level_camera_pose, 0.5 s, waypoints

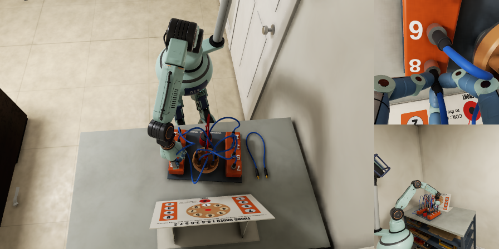R -47 1114 438, 20 97 -11, 87 -23 -43, 7, tips 0 -12 142, 9 6 141, -10 5 142. Base. Camera 1213, 0 87 49, 100 0 0
R488778359520597489587477457007t500500500i500500500m500500500 B500500500

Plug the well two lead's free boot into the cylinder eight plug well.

R489783359520597489587477457031t500528479i467480467m534480466
